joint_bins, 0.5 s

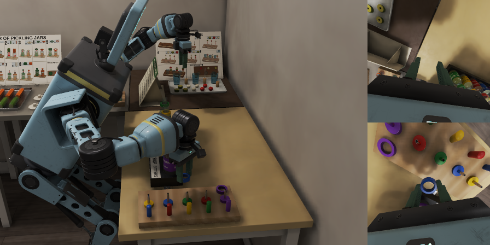R joints 138 69 -98 114 -83 92 -97, 464 -359 90, 0 0 -100, -62 -79 0, 38. L joints 149 62 -82 105 111 -114 69, 449 339 260, 0 -1 -100, 34 -94 1, 42. Torso joints 296. Base. Camera 466 -1449 861, -1 89 -46, 100 1 1

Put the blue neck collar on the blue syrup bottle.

161 100 151 129 170 162 165 65 128 128 128 128 128 128 128 97 128 128 128 128
